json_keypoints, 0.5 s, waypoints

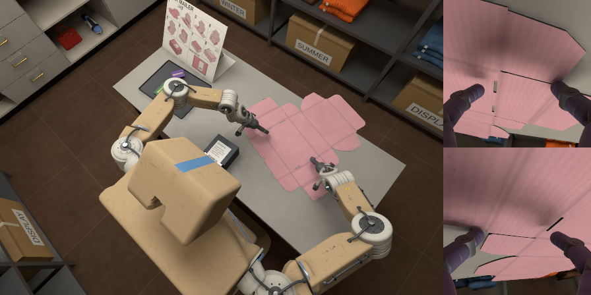R 557 -188 24, 51 21 -84, -11 98 18, 75, tips 0 -46 146, 0 46 147. L 533 147 24, 44 -20 -88, 9 98 -18, 75, tips 0 46 146, 0 -46 147. Base. Camera 41 -187 1125, 24 33 -91, 67 -74 -9
{"right": {"points": [496.2, -213.6, 124.5, 562.2, -235.1, 15.6, 551.5, -141.7, 32.6], "thumb": [0.0, -46.0, 146.4], "index": [0.0, 46.1, 146.9]}, "left": {"points": [480.5, 171.1, 129.3, 537.6, 193.8, 15.7, 529.0, 100.4, 32.8], "thumb": [0.0, 46.4, 146.1], "index": [0.0, -45.5, 146.8]}, "base": [0.0, 0.0, 0.000]}

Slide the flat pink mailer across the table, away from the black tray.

{"right": {"points": [453.5, -299.6, 133.5, 497.0, -323.5, 13.5, 490.3, -226.4, 32.7], "thumb": [0.0, -49.7, 145.4], "index": [0.0, 46.0, 146.6]}, "left": {"points": [441.6, 103.9, 139.1, 476.7, 107.9, 15.3, 468.0, 19.8, 45.3], "thumb": [0.0, 45.1, 146.5], "index": [0.0, -46.8, 147.0]}, "base": [0.2, 0.0, 0.000]}
